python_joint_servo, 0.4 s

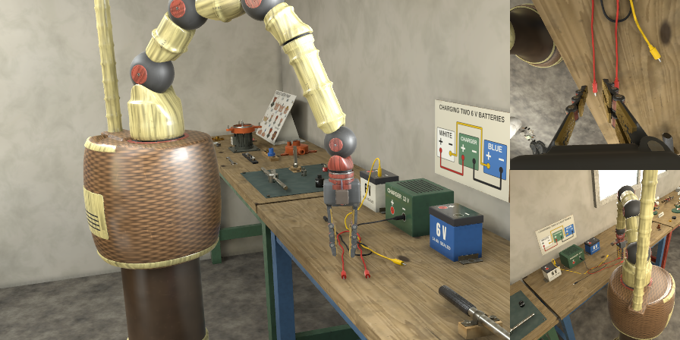R joints 61 40 37 80 -4 22 72, 302 -511 75, -2 -2 -100, 77 -63 0, 31. Torso joints 429. Base. Camera -697 -1695 643, 52 83 -22, 84 -54 -6
arm.servo_j([1.069, 0.703, 0.642, 1.395, -0.074, 0.390, 1.255])
arm.gripper.move(0.031)
torso.move(0.429)
base.move(0.000, 0.000, 0.000)

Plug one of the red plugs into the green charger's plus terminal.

arm.servo_j([1.076, 0.765, 0.649, 1.353, -0.079, 0.366, 1.254])
arm.gripper.move(0.023)
